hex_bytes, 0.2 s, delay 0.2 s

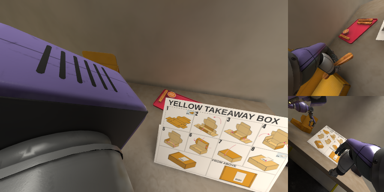R 279 395 -230, -1 79 62, -2 -62 79, 62, tips 15 8 124, 21 85 125, 4 86 125, -12 86 122. L -144 378 404, 4 100 -1, -73 2 -68, 13, tips 16 -35 123, 21 -62 125, 4 -63 125, -13 -60 122. Base. Head 59 44. Camera 1293, 0 69 72, 100 0 0

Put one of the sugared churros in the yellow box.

8008008008008008005968008008008008008008008008008008008006B18A07F0912799694FFF800800800800800800800800800800800800800800800800800
